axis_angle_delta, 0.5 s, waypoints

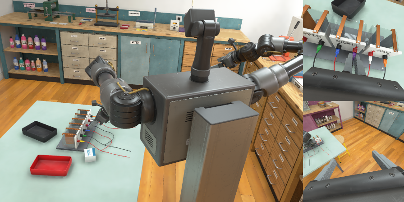R 437 -375 405, 78 31 -55, 48 -86 18, 110. L 604 263 47, 31 58 -76, 88 -47 0, 9. Base. Camera -654 526 880, 79 -39 -47, -41 -91 6

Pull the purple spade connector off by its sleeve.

right position: -0.1 0.0 0.0; rotation: 0.16 -0.99 -0.04 0.1
left position: -1.2 -1.9 0.0; rotation: -0.59 0.77 0.26 0.4; gripper: 0.0
base: 0.0 0.0 0.0
